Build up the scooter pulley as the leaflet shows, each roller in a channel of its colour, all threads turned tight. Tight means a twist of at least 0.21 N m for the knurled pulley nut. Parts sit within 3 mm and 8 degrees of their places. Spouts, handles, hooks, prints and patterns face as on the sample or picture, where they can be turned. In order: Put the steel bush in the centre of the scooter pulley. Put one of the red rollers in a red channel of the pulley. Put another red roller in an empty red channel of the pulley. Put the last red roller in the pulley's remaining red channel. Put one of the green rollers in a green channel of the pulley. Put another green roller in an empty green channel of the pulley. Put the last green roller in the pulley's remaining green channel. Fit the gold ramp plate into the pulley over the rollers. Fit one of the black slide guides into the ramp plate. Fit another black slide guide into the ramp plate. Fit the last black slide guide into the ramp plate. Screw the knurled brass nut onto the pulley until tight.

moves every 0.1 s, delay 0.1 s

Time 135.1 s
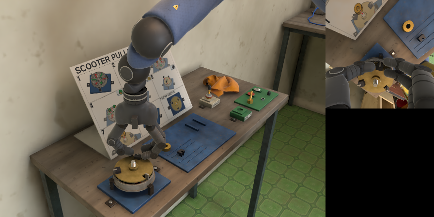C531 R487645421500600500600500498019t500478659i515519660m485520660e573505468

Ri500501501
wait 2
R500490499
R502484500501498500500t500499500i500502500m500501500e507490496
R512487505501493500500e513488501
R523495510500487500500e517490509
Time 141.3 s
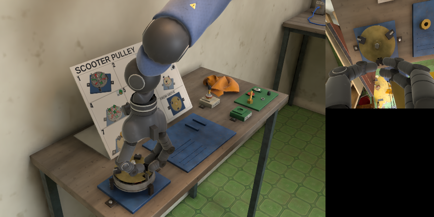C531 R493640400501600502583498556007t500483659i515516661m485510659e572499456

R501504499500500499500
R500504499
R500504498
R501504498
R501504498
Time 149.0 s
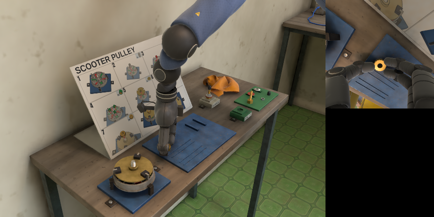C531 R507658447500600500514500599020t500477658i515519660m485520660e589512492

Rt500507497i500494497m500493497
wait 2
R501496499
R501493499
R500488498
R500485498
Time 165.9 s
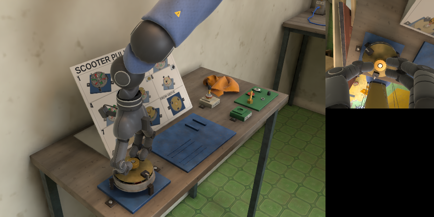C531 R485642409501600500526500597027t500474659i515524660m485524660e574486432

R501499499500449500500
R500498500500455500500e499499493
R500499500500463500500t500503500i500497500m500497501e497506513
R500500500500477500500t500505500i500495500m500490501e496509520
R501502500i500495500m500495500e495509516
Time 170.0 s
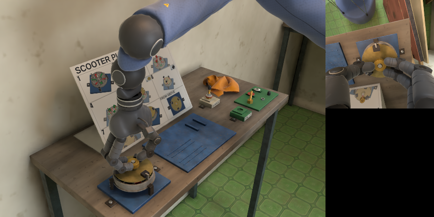C531 R484642410501600499409500459020t500477658i515519660m485519661e563529480

R502500498500518500500t500501500i500499500m500499500
Rt500499500i500501500m500501500
R502500498t500497500i500503500m500502500
R501500498500495500500t500496500i500504500m500503500e499497497
R501500498500481500500i500503500e500493494
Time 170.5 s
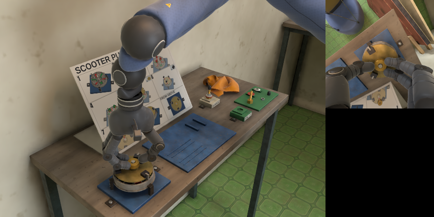C531 R485642409501600499402500480024t500475658i515521660m485521661e564526478

R500499498500467500500t500499500m500502500
R500499499500457500500
R499498499500452500500t500501500i500501500m500502500e502485489
R500499499500451499500m500501499
R500499498500451500500e503485488
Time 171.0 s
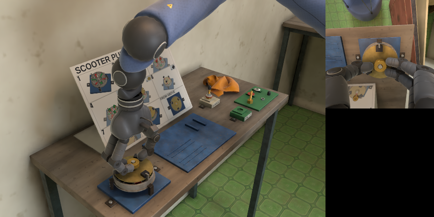C531 R485642409501600499440500420028t500474658i515524661m485524661e566518473

R499499499500450500500
R500498499500450500500e503485487
R500499498500450500500
R500499499500451500500e503485486
R500499499500450499500
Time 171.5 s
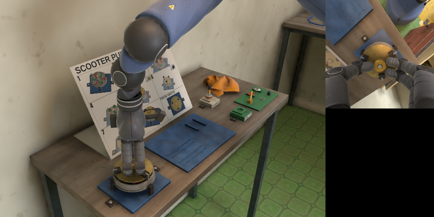C531 R484642409501600500529499404028t500474658i515524661m485524660e568509466

R500498498500450500500e503484484
R500499498500450500500
R501499499500451500500e503485483
R500499499500451500500
R500498498500449500500
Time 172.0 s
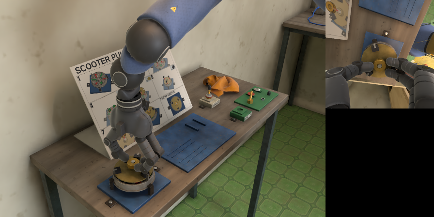C531 R484642409501600500595499468028t500474658i515524661m485524660e570500456

R500499498500448500500e503486479
R501499499500448500500
R501498498500448500500e503487477
R501499499500448499500
R501499499499448499500e502489477
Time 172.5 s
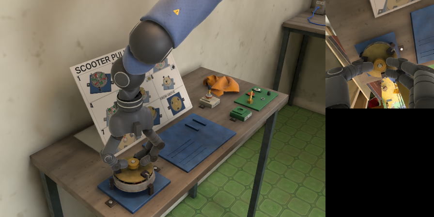C531 R484642409501600500579499561028t500474658i515524661m485524660e572492443

R501499499499448500500
R501499499500449500500
R501499499500449500500e501491474
R501498499500448500500
R501498499500452500500e500497488
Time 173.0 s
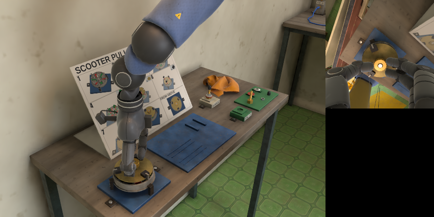C531 R485643409501600500493500600028t500474658i515524661m485524660e574485429

R500498500500459500500t500501500i500498499m500499500e498505510
R500501501500473500500t500505500i500494499m500495500e495509520
R500502500500488500500e495509518
Rt500504500i500495500m500495500
R501500498t500499500i500501500m500495500
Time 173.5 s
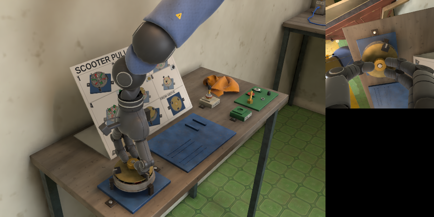C531 R485643409500600500443501582021t500477659i515521660m485520660e574487434

Rt500498500m500495500
Rt500502499i500496498m500498499
Rt500506497i500493497m500497497
Rt500511495i500490496m500494496e497504506
Rt500515492i500486494m500490494
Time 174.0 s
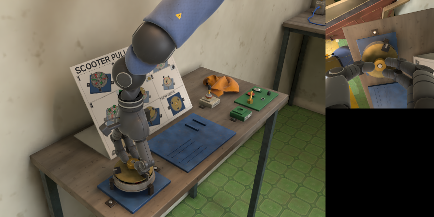C531 R485643409501600500444500583019t500477658i515521660m485517660e574487435

R501499497499509500500m500489494e495513525
R500500497500522500500t500515492i500485494m500488494e492524542
R500500498500535500500i500484493
R500500498500545500500
R500500497500550500500
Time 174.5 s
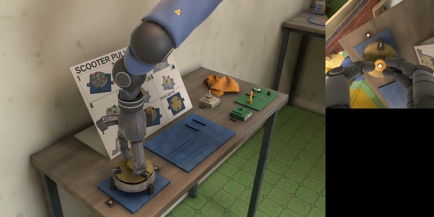C531 R485643409501600500489500599019t500478658i515521660m485518660e572495450

R500500497500551500500
R500500498500551500500
R500500498500551500500e493519520
R500500498500551500500
R500500498500551500500
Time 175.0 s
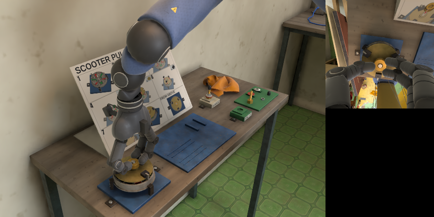C531 R484643409501600500574500567019t500478658i515521660m485517660e569505461

R500500499500551500500e494520517
R500500499500551500500
R500500499500551500500
R500500499500551500500e494519514
R501500499501551500500
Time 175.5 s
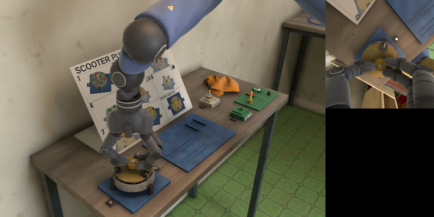C531 R484643409501600499597499477019t500478659i515521660m485517660e566514470

R501500499501551500500
R501500499500550501500e495519514
R501500499500549501500
R502500499500545500500e497510506
R502500499500539500500
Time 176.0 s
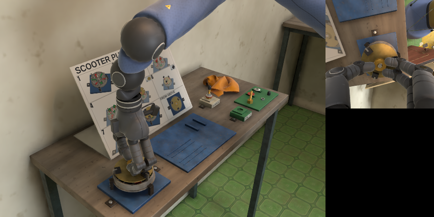C531 R484643409501600499541499409019t500477659i515521660m485517660e565522475

R502500499501532500500e498508504
R502500499500526500500
R503500499500523500500
R503501499500521500500
R503501498501521500500e497507502
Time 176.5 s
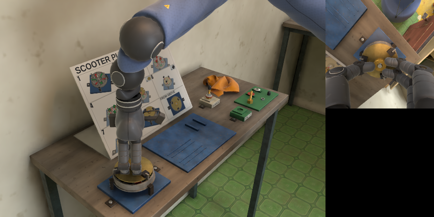C531 R484643409501600499492499400019t500477659i515521660m485517660e564526478

R503501498501522500500e500496496
R503502498500517500500e502490493
hold
hold
hold
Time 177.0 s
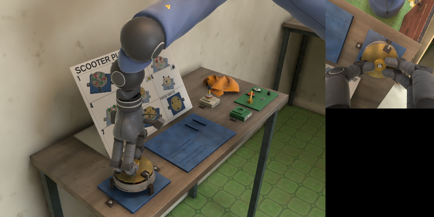C531 R484643409501600499469499405019t500477659i515521660m485517660e565523476

R503502498501507500500
R503502498501514500500
R503502498500516500500
R503502498500514500500
R503502498500509499500
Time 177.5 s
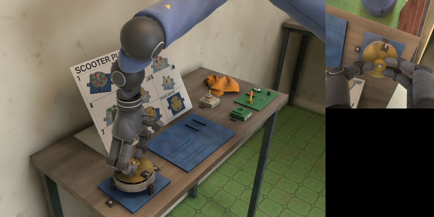C531 R484643410500600499449499414019t500477659i515521660m485517660e564526478

hold
hold
R503501497501506500500
R503501497501513500500e498502500
R503501497501516500500e500496497
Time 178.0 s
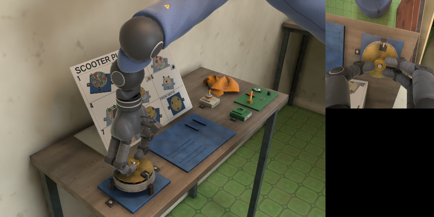C531 R484643410501600499439500421019t500477659i515521660m485517660e564526478

R503501497500516500500e501491493
R503501497500510500500
hold
hold
R503501497501507500500
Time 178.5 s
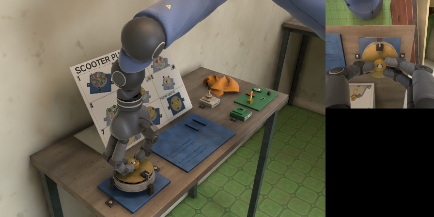C531 R484643410500600499428500430019t500477659i515520660m485518660e565523476

R503501497501514500500
R503501497500517500500e497506502
R502501497500516499500
R502501497500510499500
hold
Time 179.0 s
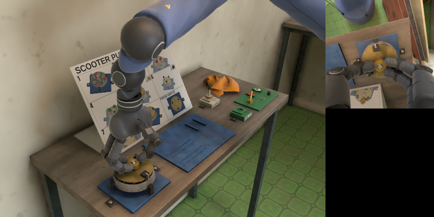C531 R484643409501600499414500449019t500477659i515520660m485519660e564525477

hold
R502502497501508500500
R502502497501515500500
R502502497500517500500
R502502498500516500500e499500499
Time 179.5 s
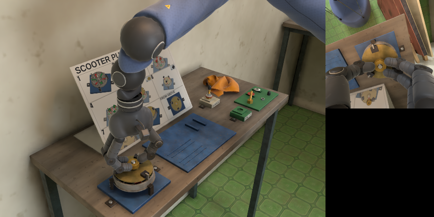C531 R485643409501600499407500464020t500478658i515520660m485520660e564527478

R501502498500511500500
Rm500483492
hold
hold
R501501498t500508497i500494497m500491497
R502500497t500501500i500499500m500499500
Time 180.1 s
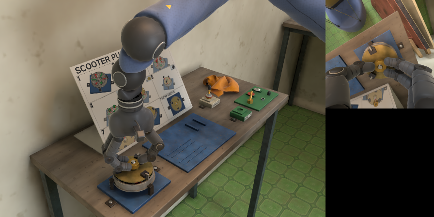C531 R485643409501600499404500472020t500478658i515519660m485521661e564525478

Rt500498500i500502500m500501500
R501500497500499500500t500497500i500503500m500503500
R500500499500492500500t500495500i500505500m500504500
R500500500500483500500e501494495
R500499501500470500500t500499500i500504500
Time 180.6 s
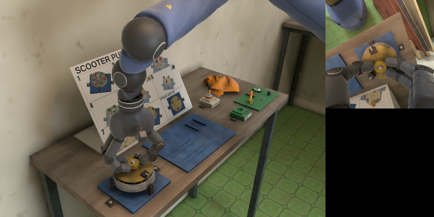C531 R485643409501600499408500461028t500473658i515523661m485525661e565524477

R499498499500460500500m500501499
R500499499500471500500m500500499
R500499499500489500500
hold
R500499499t500503501i500496500m500496500
